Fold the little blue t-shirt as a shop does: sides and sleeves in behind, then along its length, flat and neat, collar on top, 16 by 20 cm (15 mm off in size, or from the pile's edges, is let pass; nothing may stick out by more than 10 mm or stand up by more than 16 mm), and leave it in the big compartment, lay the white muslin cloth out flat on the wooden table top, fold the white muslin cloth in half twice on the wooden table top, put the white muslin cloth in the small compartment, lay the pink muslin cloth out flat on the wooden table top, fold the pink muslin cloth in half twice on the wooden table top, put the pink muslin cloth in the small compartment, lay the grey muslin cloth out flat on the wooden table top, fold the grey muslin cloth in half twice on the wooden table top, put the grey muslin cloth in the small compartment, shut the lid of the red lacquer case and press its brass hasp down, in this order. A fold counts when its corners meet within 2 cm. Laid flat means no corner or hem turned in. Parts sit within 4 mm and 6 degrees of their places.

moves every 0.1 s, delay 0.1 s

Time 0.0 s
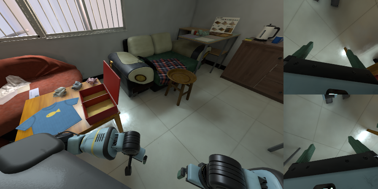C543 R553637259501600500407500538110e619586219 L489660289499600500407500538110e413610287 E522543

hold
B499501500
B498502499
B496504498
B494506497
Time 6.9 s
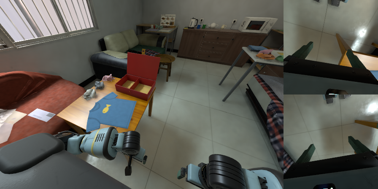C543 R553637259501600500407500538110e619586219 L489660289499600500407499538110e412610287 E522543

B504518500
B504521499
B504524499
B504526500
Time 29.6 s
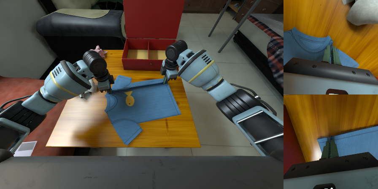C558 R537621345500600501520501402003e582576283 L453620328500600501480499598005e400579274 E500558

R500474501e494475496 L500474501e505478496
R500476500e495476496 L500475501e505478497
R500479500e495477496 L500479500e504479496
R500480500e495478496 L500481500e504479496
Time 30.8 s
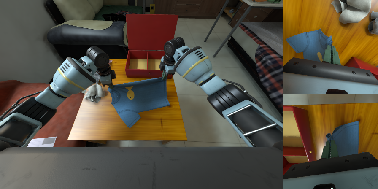C558 R537623355500600501520501402003e576576289 L453622338500600501480499598004e405582280 E500558

R500481499e496480498 L500481500e503481498
R500480499e495479498 L500480500e503481498
R500480500e495478498 L500479500e503480498
R500482500499500500500e495479498 L500481500e504481498
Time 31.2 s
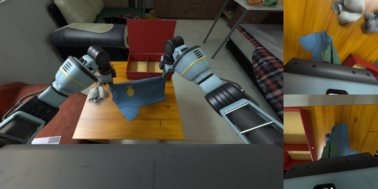C558 R537623358500600501520501402003e574576290 L453622341500600501480499598004e406583281 E500558

R500486500e495482498 L500486500e504484497
R500491500e495487497 L500491500e504488497
L500497499499500500500e503496498
R500500499
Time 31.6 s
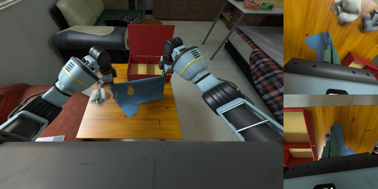C558 R537626359500600500520500402003e572577291 L453625342500600500480500598004e408584282 E500558

hold
hold
hold
hold
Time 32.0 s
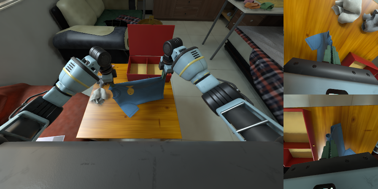C558 R537626359500600500520500402003e572577291 L453625342500600500480500598004e408584282 E500558

R501496501 L500496501501500500500
R502491502501500500500 L501492502502501500500
R503486502502501500500 L502487504502501500500
R504483503503501500500 L503483505503501500500
R505482504503501500500 L505481506503501500500e499488506
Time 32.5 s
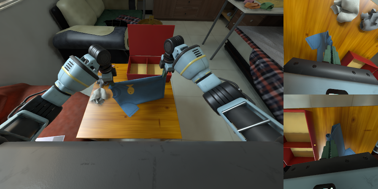C558 R538621360500600502519502402003e574576291 L454621344500600502481498598004e408582283 E500558

R506481504503502500500 L505481506503501500500e497484508
R507481504504502500500 L505482507503501500500e498486508
R507482503504501500500 L506483507504502500500
R507483503503501500500 L507482508504502500500
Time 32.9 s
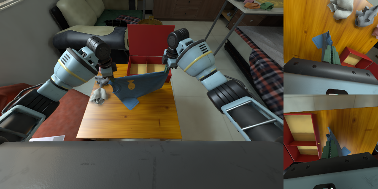C558 R541613362500600508517508402003e578574292 L456613346500600507483493598004e407577286 E500558

R507484504503501500500 L506483508504501500500
R507485505503502500500 L506485509504501500500
R508485504504502500500 L507486508503502500500
R508486504504501500500 L508487509503502500500
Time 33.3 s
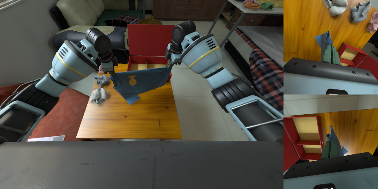C558 R544606363500599512514512402003e580572292 L459605350500599513485487598004e410573289 E500558

R509488504503501500500 L508487509504501501500
R508489504503502500500 L508489509504501501500
R509490504504502500500 L508489510504502500500
R510491505504502501500 L508490510504503500500
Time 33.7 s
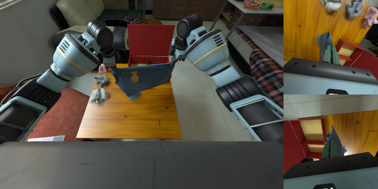C558 R547601365500598518512518402003e583571292 L462600354500598518488482598004e413570291 E500558

R510491505503503501500 L509490511504503501500
R510490504503503501500 L510490511503502501500
R511491504504503501500 L511491512503502501500
R512492505504502500500 L511491513504503501500
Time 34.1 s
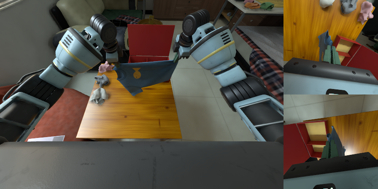C558 R552597367500597523508523403003e587570291 L467596359500597523491477597004e417567294 E500558

R512492505503502500500 L512492512504503500500
R512492505503503501500 L511492513504502500500
R513492505504503501500 L512492514504502501500
R514494505504503500500 L513493514504503501500
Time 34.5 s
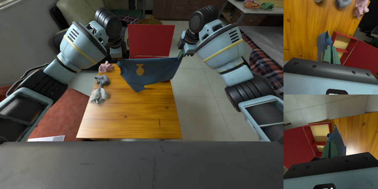C558 R557593369500596528504528404003e590569290 L472592365500596528495472596004e423564296 E500558

R514495505503503501500 L514494514504503500500
R513495505503502501500 L513495514503502500500
R512495505503502500500 L512495513503502501500
R510497503503502500500 L510497510503502501500
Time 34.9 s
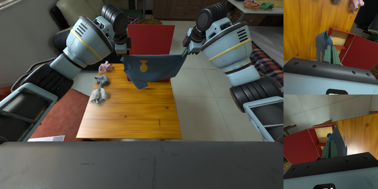C558 R563591371500595532501532405003e593569289 L477590371500595532499468595004e429560298 E500558

R507499502 L507499507
R503500501 L503499504501501500500
hold
R500499500
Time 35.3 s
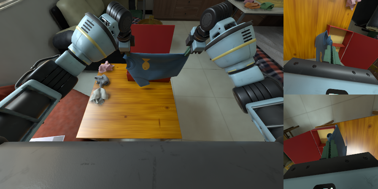C558 R566591372501594534499534406003e594569289 L480589373500594534501466594004e431559298 E500558

L500500500
hold
hold
L500499500
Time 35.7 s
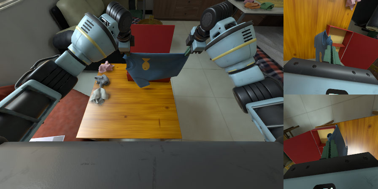C558 R566590372501594534499534406003e594569289 L480589373500594534501466594004e431559298 E500558

hold
hold
hold
hold
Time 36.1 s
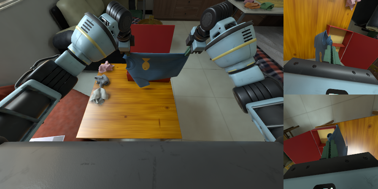C558 R566590372501594534499534406003e594569289 L480589373500594534501466594004e431559298 E500558

hold
R500502498 L500502497
R500505494501500500500 L500505494501500500500
R500508490502501500500 L499508490
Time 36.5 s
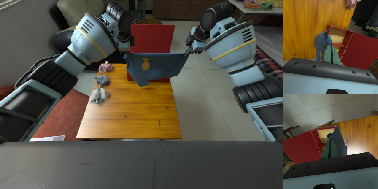C558 R566591372501594534500534406003e595570288 L480590372500594535501465594004e430560298 E500558

R500510487 L500509487502500500500
R501511485502500500500 L500511485502500500500
R500512485 L500511484502500500500
R500512484502500500500 L500511484502500500500
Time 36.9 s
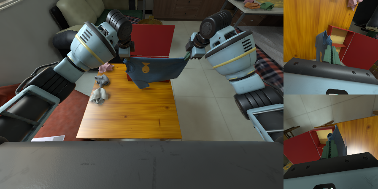C558 R566595366501593537499537407003e599576283 L480594367500593537501463593004e425567295 E500558

R500511484502500500500 L500511484502500500500
R501511484502500500500 L500511483
R500511483502500500500 L499511483502500500500
R500512483502500500500 L500511483502500500500
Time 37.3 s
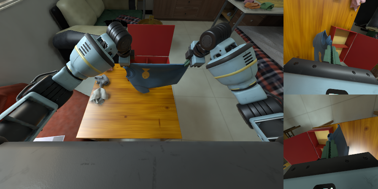C558 R566600358501592540499540408003e604582276 L480599359500592540501460592004e420572292 E500558

R500511483 L500511483502500500500
R500511483502500500500 L500511483502501500500
R500511484 L499511484502500500500
R500512485502500500500 L500511485502500500500
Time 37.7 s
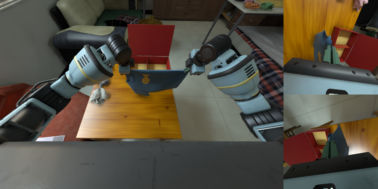C558 R565605351500590543499543410003e608586270 L480604352501590543501457590004e416578289 E500558

R500512485502500500500 L500512484502500500500
R500512484503500500500 L500512484502500500500e490507492
R500512484 L500512484502500500500
R500513484502500500500 L500512485503500500500
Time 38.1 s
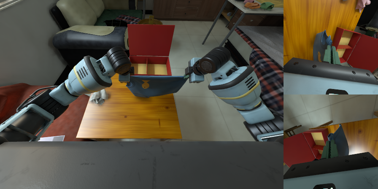C558 R565611344500589546499546411003e612590263 L480609345501589546501454589004e413581285 E500558

R500513485502500500500 L499513485503500500500
R500513485503500500500 L500513485502500500500
R500513485503500500500 L500513484502500500500
R500513485502501500500 L500512485503500500500
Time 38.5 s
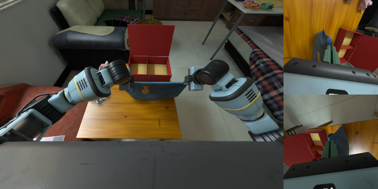C558 R565616337500587549499549413003e615592255 L480615338501587549501451587004e410586281 E500558

R500513485502500500500 L500513485503500500500
R500513485503500500500 L500513485502500500500
R500514485503500500500 L499513485502500500500
R500514486502500499500 L500514485503500500500
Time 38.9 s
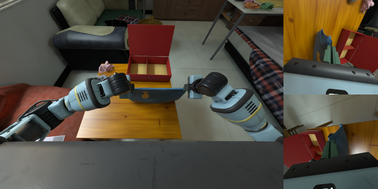C558 R565622330500585553499553415003e618594248 L479620332501585553501447585004e407590277 E500558

R500514486502500499500 L500514486503500500500
R500514486503500500500 L500514486502500500500
R500514486503500500500 L500513486503500500500
R500514486503500500500 L500514485503500500500
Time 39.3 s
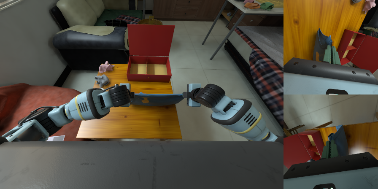C558 R565628324501583556500556417003e620596241 L479627325501583556501444583004e406594273 E500558

R500514486 L499514486502500500500
R500514486502500500500 L500514486502500500500
R500515487503501500500 L500514486503500500500
R500515487503501500500 L500514486503500500500
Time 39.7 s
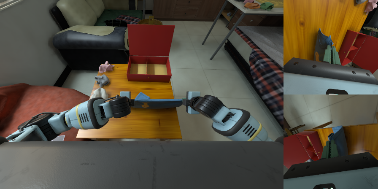C558 R565634318501581559500559419003e622597233 L479633319501581559501441581004e404598268 E500558

R500515487503500500500 L500515487502500500500
R500515487 L500515488502500500500
R500515487502500500500 L499515487503500500500
R500515487503500500500 L499514487503500500500
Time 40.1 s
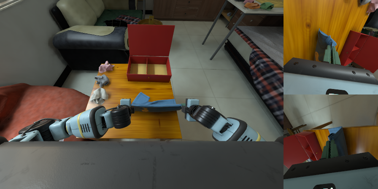C558 R565641312501579562499562421003e623597227 L479639313501578562501438578004e403601263 E500558

R500515487503500500500 L500515487503500500500
R501515487503500500500 L501515487503500500500e498505492
R501516488503501500500 L500515487
R500516488 L500515487502500500500
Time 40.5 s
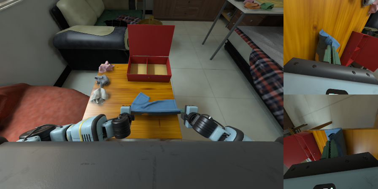C558 R565647306500576565499565424003e623598220 L479646307501576565501435576004e402603259 E500558

R500515487502500499500 L500516487503500500500
R500515487503500499500 L500515488503500499500
R500516488503500500500 L499515487502500500500
R500516488502500500500 L499515487502500500500
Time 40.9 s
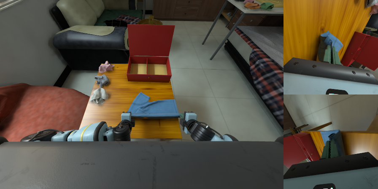C558 R565654301501574568500568426003e622599214 L479653302501573568501432573004e402606254 E500558

R500516488502500500500 L500516488502500500500
R500515487502500500500 L500516488502500500500
R501515487502500500500 L500515487502500500500
R500515487 L500514486
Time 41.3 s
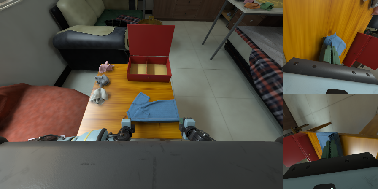C558 R565661295501572570500570428003e620600208 L479660296501571570501430571004e403609249 E500558

R500515487501501500500 L500514486501500500500e501504494
R500513487 L500513487
R501512487 L500511487
R500509490 L500508490
